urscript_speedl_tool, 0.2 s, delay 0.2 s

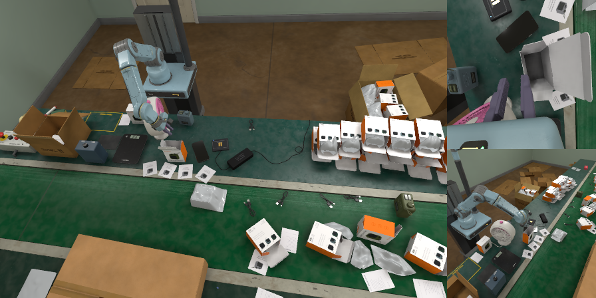R -409 1117 929, 47 88 -5, -10 0 -99, 22. Base. Camera 1312, -8 81 58, 99 10 0

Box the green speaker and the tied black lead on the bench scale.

speedl(in_tool([-0.023, 0.010, 0.070, 0.00, 0.00, 0.00]), a=5)
rq_move(177)
set_base([0.000, 0.000, 0.00])
